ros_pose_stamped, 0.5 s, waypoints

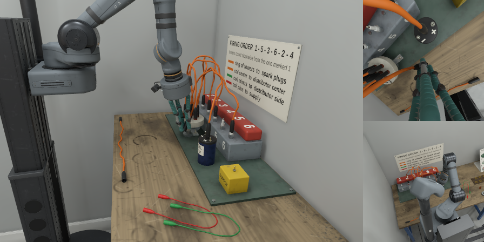R 468 -148 142, 26 10 -96, -1 -99 -10, 20. Base. Camera 174 -991 515, 29 88 -37, 95 -31 3
pose: {position: {x: 0.4679, y: -0.1480, z: 0.1415}, orientation: {x: -0.990, y: 0.013, z: -0.129, w: 0.050}}
gripper: {position: 0.0196}
base: {forward: 0.0000, left: 0.0000, turn_left: 0.000}

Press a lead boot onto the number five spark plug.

pose: {position: {x: 0.5818, y: -0.1040, z: 0.1733}, orientation: {x: -0.930, y: 0.171, z: -0.302, w: 0.118}}
gripper: {position: 0.0103}
base: {forward: 0.0000, left: 0.0001, turn_left: 0.000}
